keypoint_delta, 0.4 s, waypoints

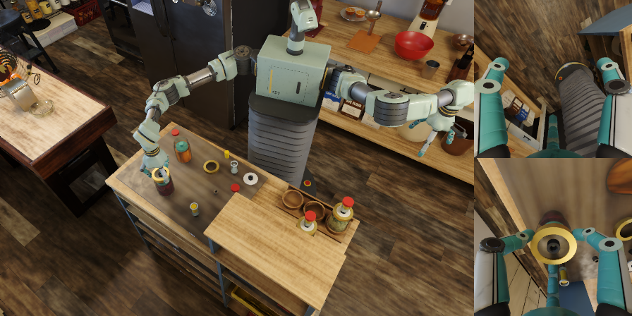R -336 1080 766, 0 100 0, 99 0 13, 67, tips 0 -41 146, 37 21 146, -36 21 146. L 731 940 818, 0 100 0, -58 0 -82, 142, tips 0 82 147, 71 -41 147, -71 -41 147. Base. Camera 1221, -1 79 62, 100 1 0

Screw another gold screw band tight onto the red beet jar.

R500507500515501501486501498t500529490i465477484m536479483 L500500500500500500500500500 B500500500
